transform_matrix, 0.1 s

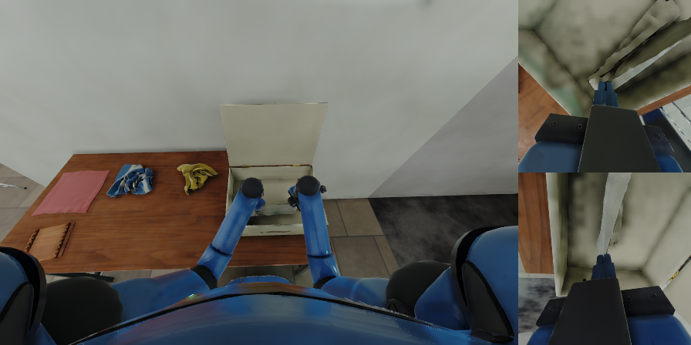R 450 -180 160, 19 0 -98, 90 40 18, 1. L 451 6 159, 20 -1 -98, -73 -67 -14, 2. Base. Camera 104 -3 874, 60 -2 -80, -4 -100 0
right matrix: -0.392 0.899 0.194 0.450 0.917 0.399 0.001 -0.180 -0.077 0.179 -0.981 0.160; gripper: 0.001
left matrix: 0.652 -0.731 0.199 0.451 -0.745 -0.667 -0.006 0.006 0.137 -0.144 -0.980 0.159; gripper: 0.002
base: 0.000 0.000 0.000

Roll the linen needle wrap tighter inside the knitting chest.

right matrix: -0.445 0.870 0.211 0.462 0.890 0.457 -0.004 -0.181 -0.100 0.186 -0.978 0.169; gripper: 0.000
left matrix: 0.724 -0.655 0.215 0.463 -0.671 -0.742 -0.003 0.007 0.161 -0.143 -0.977 0.168; gripper: 0.001
